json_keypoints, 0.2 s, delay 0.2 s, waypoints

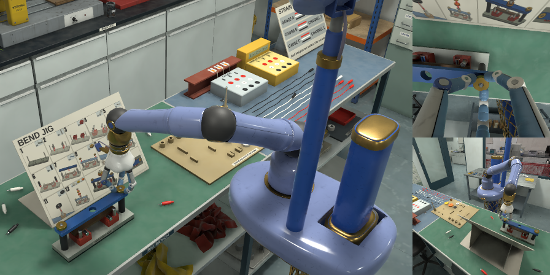R 446 371 119, 1 3 -100, -42 -91 -3, 22, tips 0 -19 145, 17 4 145, -15 15 146. Base. Camera -543 1180 1218, 51 -63 -58, -75 -66 5
{"arm": {"points": [444.8, 367.3, 239.1, 454.7, 390.3, 119.9, 437.1, 352.0, 118.5], "thumb": [0.0, -18.6, 145.0], "index": [17.3, 4.4, 145.3], "middle": [-14.5, 15.0, 145.7]}, "base": [0.0, 0.0, 0.000]}

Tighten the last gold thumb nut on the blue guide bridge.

{"arm": {"points": [443.4, 367.8, 240.0, 455.2, 393.8, 121.0, 434.5, 349.8, 119.2], "thumb": [0.0, -22.3, 145.2], "index": [21.2, 6.8, 146.1], "middle": [-17.2, 17.4, 146.2]}}
